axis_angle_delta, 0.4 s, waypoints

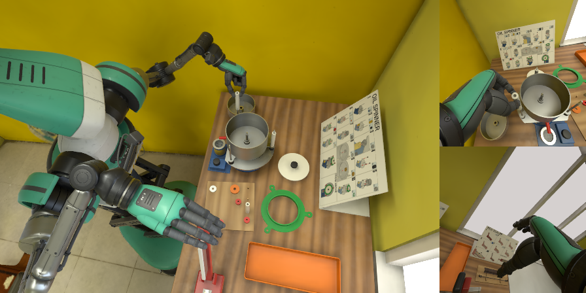R 452 -219 571, 49 -9 -87, 85 -15 50, 96, tips 15 -12 123, 21 106 124, 4 106 125, -13 107 122, -28 104 102. L 422 343 306, 12 -40 -91, -96 -29 0, 3, tips 16 -34 124, 16 -59 125, 7 -45 63, -10 -43 56, -22 -42 51. Base. Camera 574 -343 1129, -18 47 -86, 97 22 -8

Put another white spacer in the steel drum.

right position: 0.0 0.0 0.0
left position: 0.0 0.0 -1.0; gripper: 0.0; thumb: 0.1 -1.2 -0.4; index: 0.2 1.1 -0.4; middle: 0.0 0.0 0.0; ring: 0.0 0.0 0.0; little: 0.1 0.0 0.0
base: 0.0 0.0 0.0
